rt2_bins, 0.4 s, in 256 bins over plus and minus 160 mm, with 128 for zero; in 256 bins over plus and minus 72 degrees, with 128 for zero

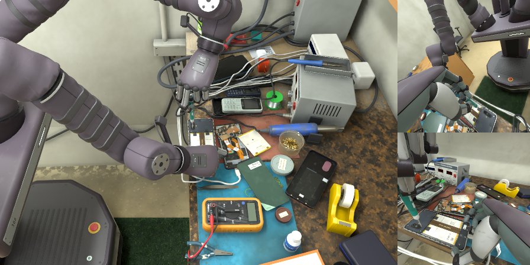R 637 16 796, 4 50 -87, 100 0 5, 41, tips 15 3 134, 15 81 135, 7 35 80, -9 32 70, -22 32 62. L 612 113 912, -3 3 -100, 53 85 1, 4, tips 15 -32 139, 24 -50 140, 6 -52 140, -9 -29 61, -22 -33 54. Camera 604 -506 1549, 3 63 -78, 100 -4 1

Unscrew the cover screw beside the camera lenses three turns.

0 128 128 128 128 128 128 164 128 128 128 128 128 128 128 128 128 128 128 128 128 128 128 128 127 125 128 130 99 255 128 128 128 128 128 128 128 128 128 128 128 128 128 128 128
